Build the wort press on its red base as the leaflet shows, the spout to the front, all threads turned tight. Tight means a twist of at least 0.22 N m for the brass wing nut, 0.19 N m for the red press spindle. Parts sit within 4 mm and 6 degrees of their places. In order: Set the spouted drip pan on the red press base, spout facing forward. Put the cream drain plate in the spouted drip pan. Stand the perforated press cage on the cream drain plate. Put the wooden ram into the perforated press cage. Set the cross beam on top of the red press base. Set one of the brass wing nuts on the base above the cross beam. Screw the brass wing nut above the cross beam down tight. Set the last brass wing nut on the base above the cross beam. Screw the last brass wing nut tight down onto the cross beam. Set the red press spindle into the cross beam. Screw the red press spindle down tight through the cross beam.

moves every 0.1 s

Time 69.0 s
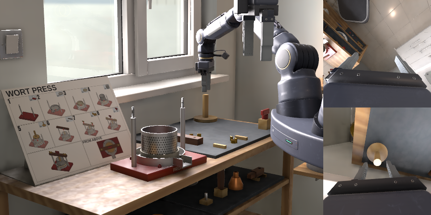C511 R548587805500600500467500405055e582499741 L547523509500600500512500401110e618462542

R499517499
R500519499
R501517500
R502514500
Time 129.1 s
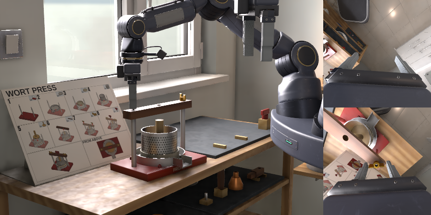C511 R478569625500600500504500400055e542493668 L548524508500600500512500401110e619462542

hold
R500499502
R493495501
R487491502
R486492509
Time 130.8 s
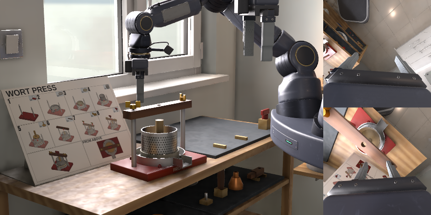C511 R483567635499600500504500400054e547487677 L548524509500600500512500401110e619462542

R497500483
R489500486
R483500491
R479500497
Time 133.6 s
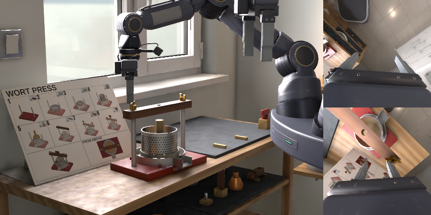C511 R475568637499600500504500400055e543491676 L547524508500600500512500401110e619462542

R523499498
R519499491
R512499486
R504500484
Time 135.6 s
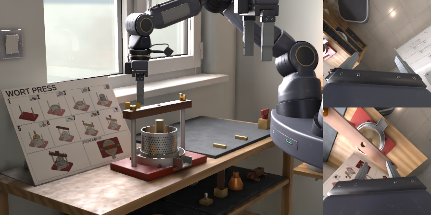C511 R483568635499600500504501400054e546487677 L548524509500600500512500401110e619462542

R497500483
R489500486
R484501489
R489504488
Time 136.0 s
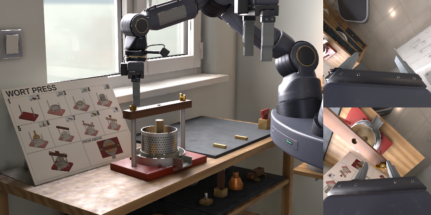C511 R480569629500600500504500400055e543491671 L548524509500600500512500401110e619462542

R495507487499500500473
R501505492
hold
hold
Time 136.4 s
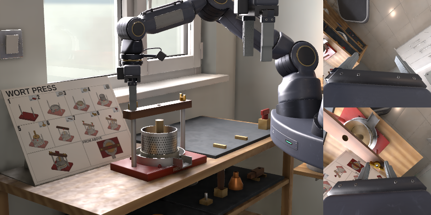C511 R478571625500600500504500400042e542494669 L547524508500600500512500401110e619462542

R501499500
hold
hold
hold
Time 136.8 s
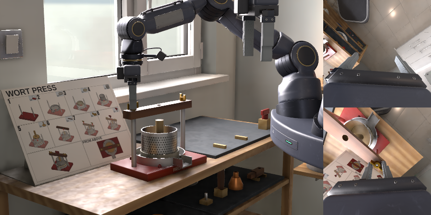C511 R478571625500600500504500400028e542494668 L547524509500600500512500401110e619462542

R501499501500523500500
R501499501500547500500
R501499500500555500500e503497493
R501499500500554500500
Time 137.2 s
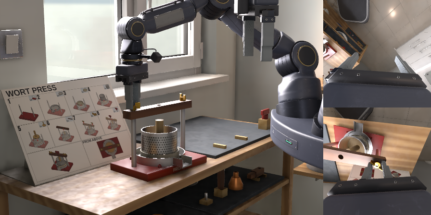C511 R478571626500600500444500417028e543493666 L547524509500600500512500401110e619462542

R501499500500545500500
R501499501500535501500
R501499501500529501500
R501499500500528500500
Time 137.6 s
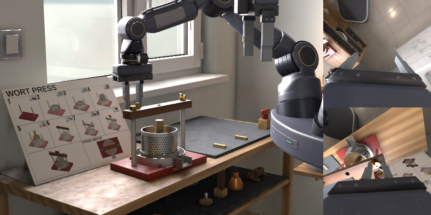C511 R478571626500600500410500457028e544491663 L548524509500600500512500401110e619462542

R501499500500528500500
R501499500500528500500
R501499500499528500500
R501499500499527500500
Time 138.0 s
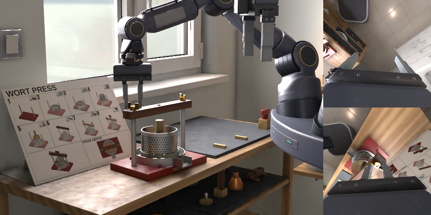C511 R478571626500600500400500496029e545490661 L548524509500600500512500401110e619462542

R501499501500500500500
hold
hold
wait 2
R501498501
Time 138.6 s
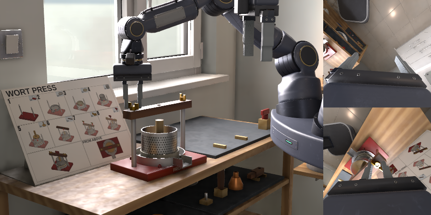C511 R478571626500600500400500491028e545490661 L548524508500600500512500401110e619462542

R501493501
R501486501500500500512
R503476504500499500500
R508469508500496500500
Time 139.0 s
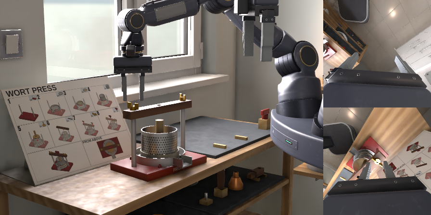C511 R479563626500600500401500490040e546488661 L547524508500600500512500401110e619462542

R518468519500491500500
R528473530500486500500
R535482539500482500500
R538493541500480500500
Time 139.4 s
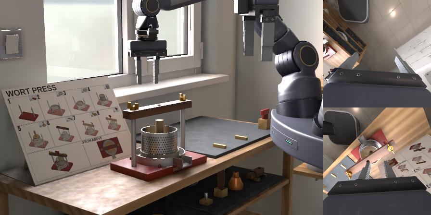C511 R491554639500600500405500468040e557476672 L548524509500600500512500401110e619462542

R539501543500480500500
R540505543500479499500
R539507542500480499500
R538508542500480499500
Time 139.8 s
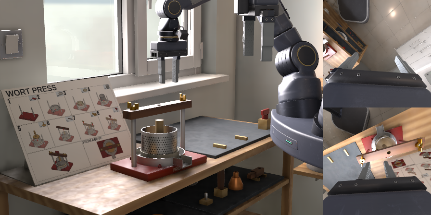C511 R507556657500600500419500441040e571468687 L548524509500600500512500401110e619462542

R538509541500480500500
R538509541500480500500
R539509542500480499500
R538509541500480499500
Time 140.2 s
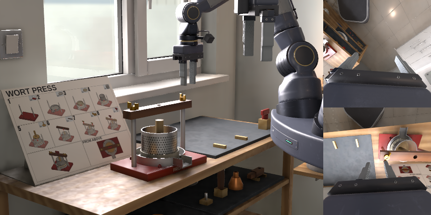C511 R523560674500600499440499420040e586464697 L548524509500600500512500401110e618462542

R538509540501480500500
R539510542501480500500
R539510542500480500500
R538510541500480499500
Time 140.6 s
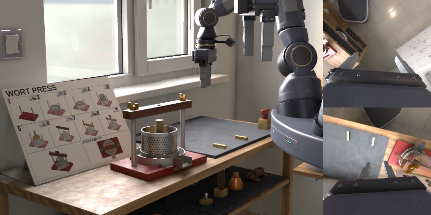C511 R540565692499600500466499406040e602462702 L548524509500600500512500401110e618462542

R539510542500479499500
R539510542500479500500
R539509541501480500500
R538509540501480500500
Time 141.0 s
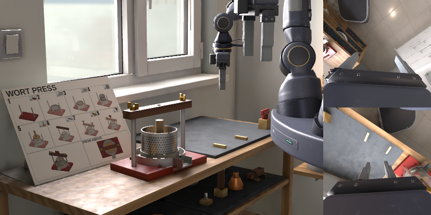C511 R556569709500600500496500400040e615461701 L548524509500600500512500401110e618462542

R538509541501480500500
R538509541501480500500
R539510541500479499500
R539510542500479499500
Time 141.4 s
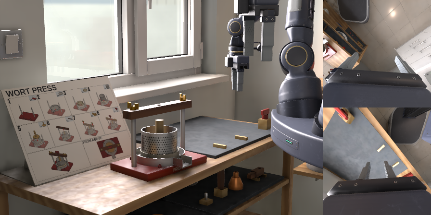C511 R572574726500600499526499403040e621460699 L548524509500600500512500401110e618462542

R538510543501479500500
R538511542501479500500
R538512542501479500500
R537513541500480500500
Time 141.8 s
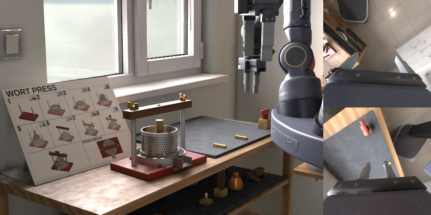C511 R588579744499600499553500415040e616460700 L548524509500600500512500401110e618462542

R537515540501481499500
R535517539501481499500e455513524
R531521534501482500500
R528525530500485500500
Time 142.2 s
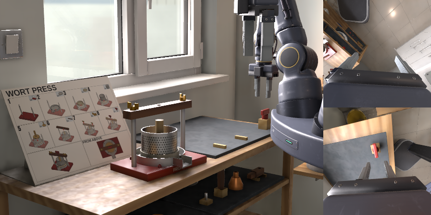C511 R603587759500600500573500431040e598465710 L548524509500600500512500401110e618462542

R518522520500490500500
R509517509501495500500
R503508502501498500500
hold
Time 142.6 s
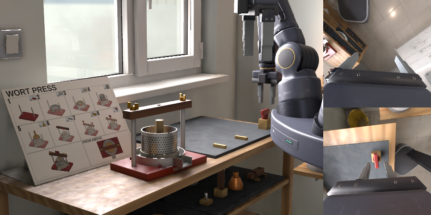C511 R606593763500600500577500436040e592472718 L548523509500600500512500401110e618462542

R500500500
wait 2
R499504499
R498511499
R499517499
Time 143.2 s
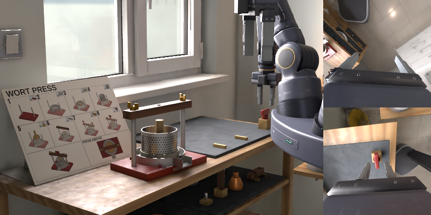C511 R605595763500600500577500437040e591473720 L548524509500600500512500401110e618462542

R500519500
R500518500
R500515500e503508511
R501509500e504504507
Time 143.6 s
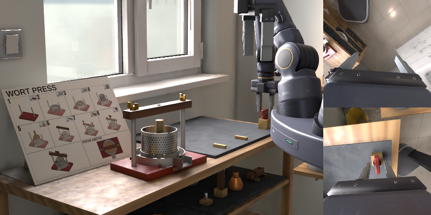C511 R605603763500600500577500437040e590478725 L547524509500600500512500401110e618462542

hold
hold
R500499499500500500460
hold
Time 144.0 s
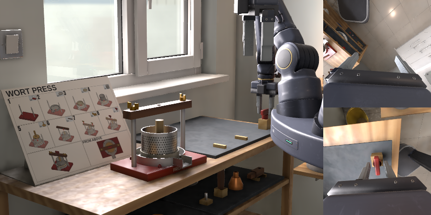C511 R605604763500600500577500437040e591478726 L548523509500600500512500401110e618462542

hold
hold
hold
hold
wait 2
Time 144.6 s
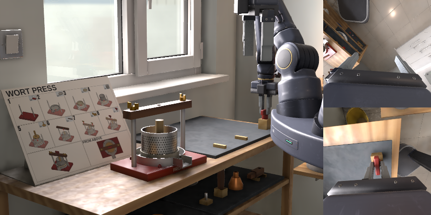C511 R605604763500600500577500437014e591478726 L548523509500600500512500401110e618462542

hold
hold
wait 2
R501493500
R501486500e510490492
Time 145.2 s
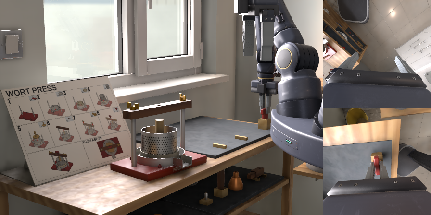C511 R605603763500600500577500437014e591477725 L548523509500600500512500401110e618462542

R501479500e512486487
R501474500e510484482
R498471497e509483478
R494469492500499500500
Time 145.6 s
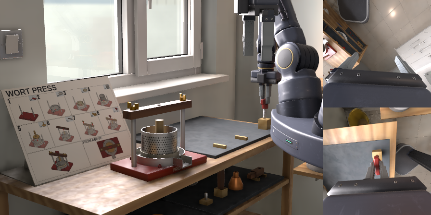C511 R604591762500600500577500437014e595471718 L548523509500600500512500401110e618462542

R485469482500496500500
R477470473500494500500
R470471466500493501500
R468475463500493501500
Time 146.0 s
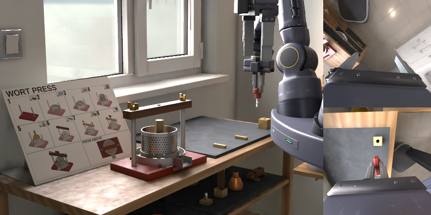C511 R594579750500600500583500444014e607462703 L548524509500600500512500401110e618462542

R467478462500493500500
R466480462500492500500
R466483462499492500500
R466484462499493500500
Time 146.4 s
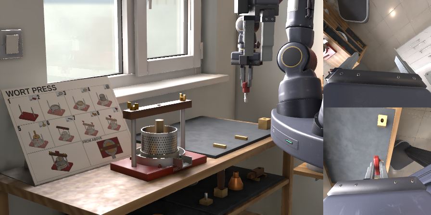C511 R579571734500600500589500454014e620459695 L548524509500600500512500401110e618462542

R465483461499492500500
R465483460499492501500
R465484460500492501500
R466484461500492500500
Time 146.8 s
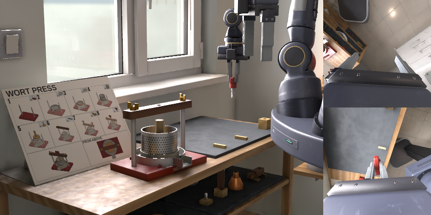C511 R564564717500600501593501464014e624460695 L548524509500600500512500401110e618462542

R465484461499492500500
R465484461499492500500
R465484461499492500500
R466484461499492501500
